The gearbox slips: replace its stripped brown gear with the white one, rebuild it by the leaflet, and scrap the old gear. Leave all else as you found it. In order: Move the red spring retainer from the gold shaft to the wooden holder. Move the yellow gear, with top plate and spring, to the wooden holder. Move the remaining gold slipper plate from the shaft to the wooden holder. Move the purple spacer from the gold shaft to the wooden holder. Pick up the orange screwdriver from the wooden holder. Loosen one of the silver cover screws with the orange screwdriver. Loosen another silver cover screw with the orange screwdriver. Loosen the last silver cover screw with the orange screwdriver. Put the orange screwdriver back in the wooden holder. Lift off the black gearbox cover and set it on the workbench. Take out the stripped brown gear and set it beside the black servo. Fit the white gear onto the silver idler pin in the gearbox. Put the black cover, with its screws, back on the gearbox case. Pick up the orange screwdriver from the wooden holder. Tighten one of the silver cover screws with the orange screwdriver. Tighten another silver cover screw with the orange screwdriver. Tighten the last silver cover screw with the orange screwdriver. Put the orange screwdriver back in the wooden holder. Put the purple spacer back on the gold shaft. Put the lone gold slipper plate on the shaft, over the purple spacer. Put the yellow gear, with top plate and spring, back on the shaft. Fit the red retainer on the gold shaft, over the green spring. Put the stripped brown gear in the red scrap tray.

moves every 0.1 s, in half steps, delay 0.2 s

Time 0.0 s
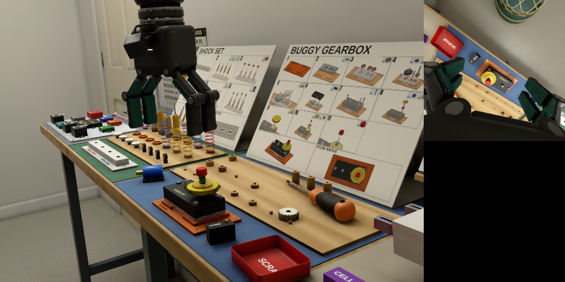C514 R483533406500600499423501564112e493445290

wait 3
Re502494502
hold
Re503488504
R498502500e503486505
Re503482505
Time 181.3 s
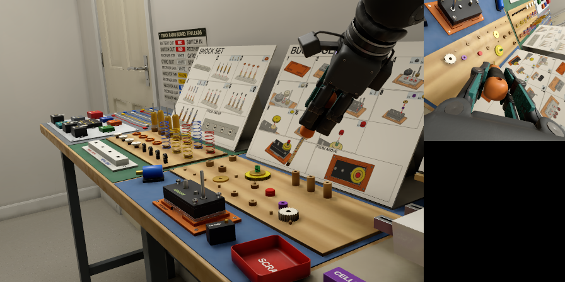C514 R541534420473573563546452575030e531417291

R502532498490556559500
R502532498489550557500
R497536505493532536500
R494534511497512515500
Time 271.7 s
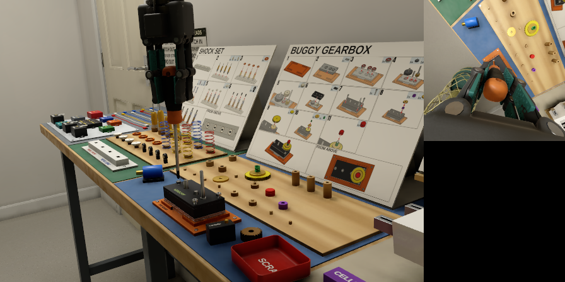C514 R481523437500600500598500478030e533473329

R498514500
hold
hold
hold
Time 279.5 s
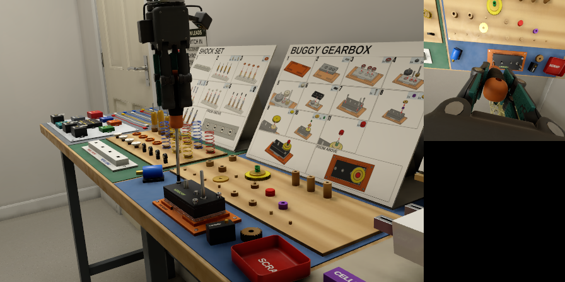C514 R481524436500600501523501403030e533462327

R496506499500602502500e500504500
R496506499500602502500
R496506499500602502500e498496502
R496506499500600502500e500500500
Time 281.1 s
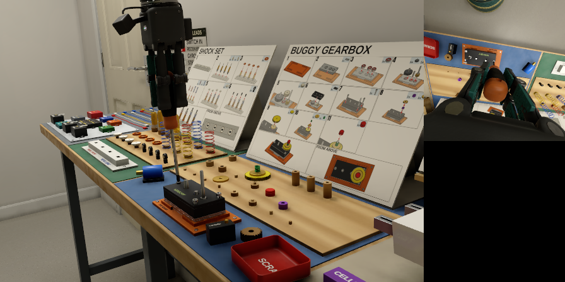C514 R479524436501600500469501595030e532455329

R503506504502606502500e500494498
R503506504502588502500
R502504502502546500500
hold
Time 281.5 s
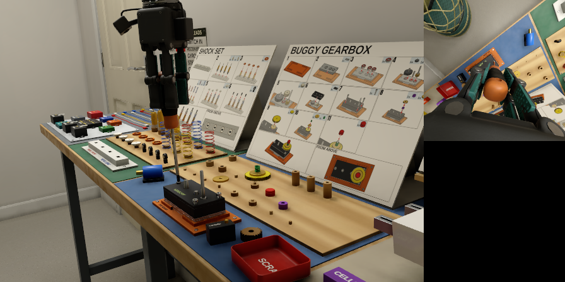C514 R479524437500600500545500589030e531453329

hold
R500496500
R500486500500494500500e502502498
R500486500500458500500e503504495
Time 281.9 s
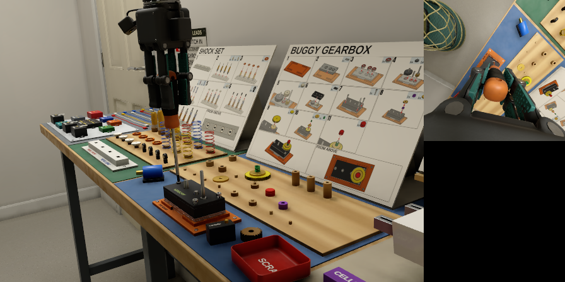C514 R479524437500600500562500579030e531451329

R498494498500418500500e502508500
R495498497502400500500e502510500
R497498496502396500500e502512500
R499498496500396498500e502514500
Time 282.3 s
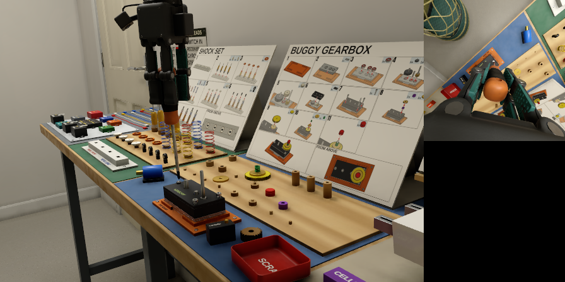C514 R479522437500600500525500597030e532453329

R499500496500398498500
R497500496500396500500e503508495
R499500496500396500500e502512500
R502500498500396500500e502512500
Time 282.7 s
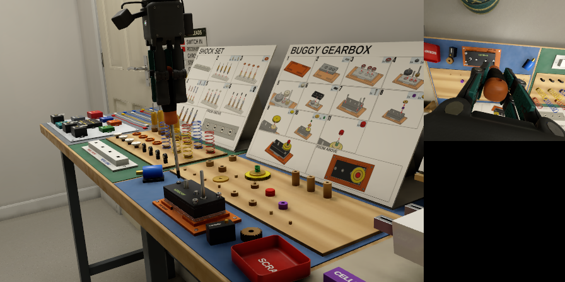C514 R479523436500600500450500587030e532455328

R502500498500396498500e503510495
R502500498500396498500
R502498498500396500500e503508495
R502496500500396500500e502512500
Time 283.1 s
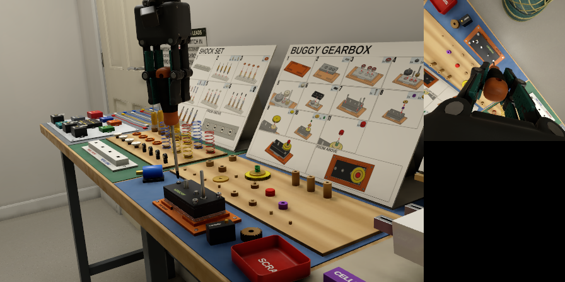C514 R479523435500600500404500527030e533457327

R504500499500398500500e502514500
R504502499500398500500
R502500502502398500500e502506498
R502498502502400498500e502508498
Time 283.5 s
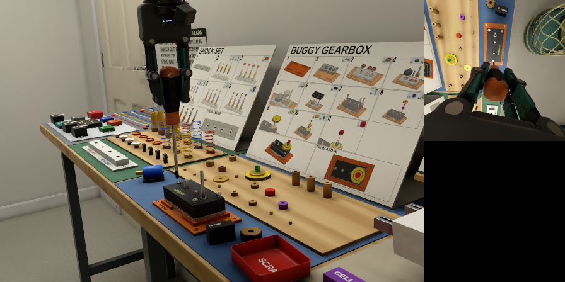C514 R480522435500600500408500460030e533459327

R502500502500402498500e500512502
R503498504500398500500
R501500504500396500500e499506504
R498500502502396500500
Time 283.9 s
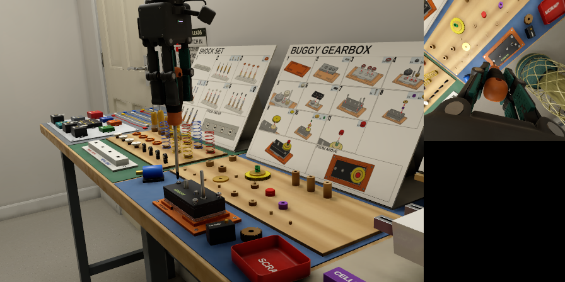C514 R481523435500600500460500408030e533461327

R498500502502396500500e499508504
R501498504500396498500e499510504
R501502504500412498500
R498500502500430500500e500504500
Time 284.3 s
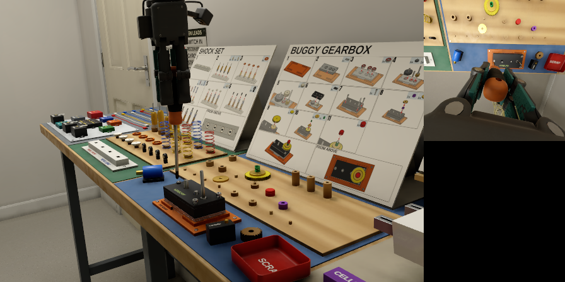C514 R481522436500600500536501407030e533462327

R496504501500458500500
R498514500500484500500
hold
R500506500
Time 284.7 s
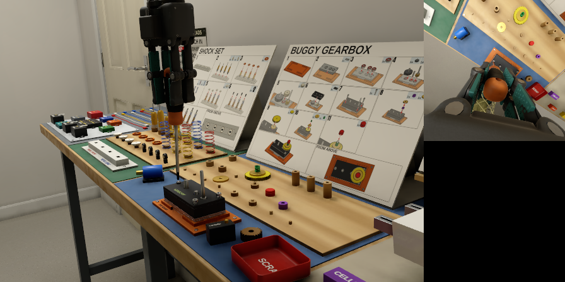C514 R481524436500600500578500438030e533463328

R498502500500500500500
hold
R500502500500502500500
R500504498500536500500e502504498
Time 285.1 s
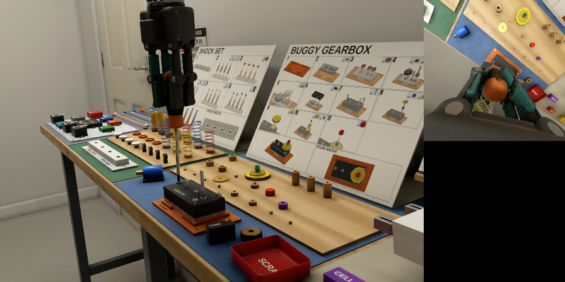C514 R481524436500600500579500438030e533463328

R502506498500578500500e502504498
R501506496500598500500
R501506496500604502500e503498493
R499506496500606500500e502504498
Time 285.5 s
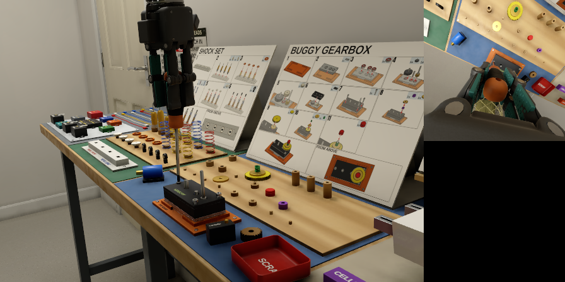C514 R481524436500600500559500419030e533463328

R499506496498606500500
R497506496500604502500e501494496
R497506496500602502500e501498496
R497506496500604502500e500504500
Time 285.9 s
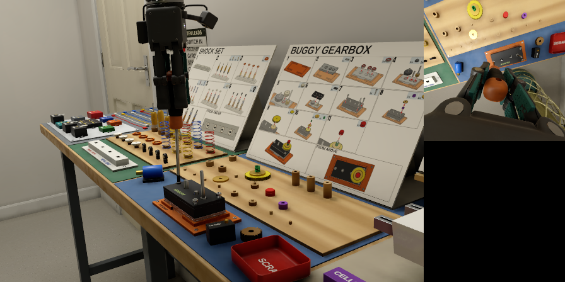C514 R481524435500600500478500402030e533461327

R498506498498592502500
R500500502500462500500e500500500
hold
hold
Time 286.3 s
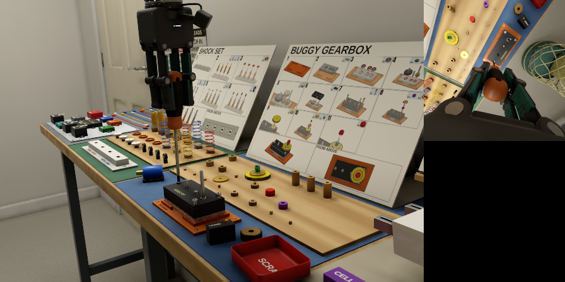C514 R481524435500600501426501433030e533461327

hold
hold
R500500502502502498500
R500500502500504498500
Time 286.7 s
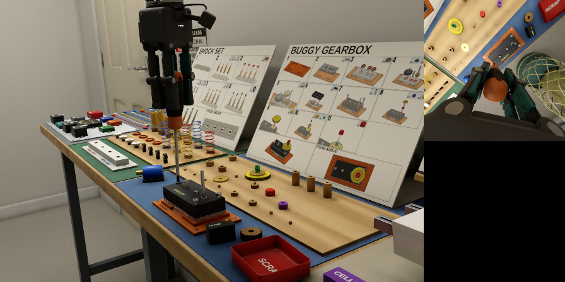C514 R481524435500600500450500413030e533461327

R500498502
hold
R500496500
R500494500502502500500
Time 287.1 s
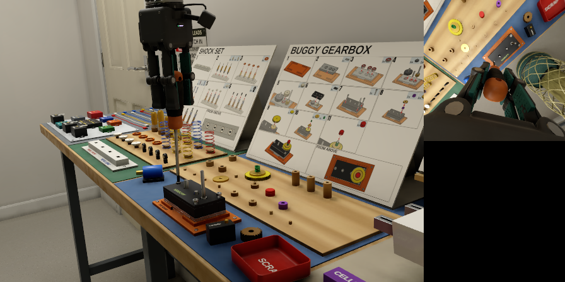C514 R481524435500600500448500414030e533461327

R498492500502500500500
hold
R498498500500498500500
R500500500
